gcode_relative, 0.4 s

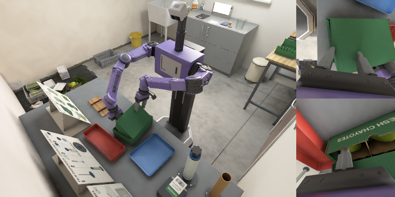R 628 0 82, 2 34 -94, -100 1 -1, 0. L 457 27 153, 31 2 -95, 95 3 31, 60. Base. Camera 987 694 1066, -48 -53 -70, -73 68 -1

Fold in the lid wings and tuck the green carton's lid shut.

T1 G91 G1 X7.3 Y-5.7 Z14.0 A1.3 B0.3 C-1.1 S0.0
T2 G91 G1 X-3.5 Y0.8 Z4.5 A-0.2 B0.3 C0.7 S58.4
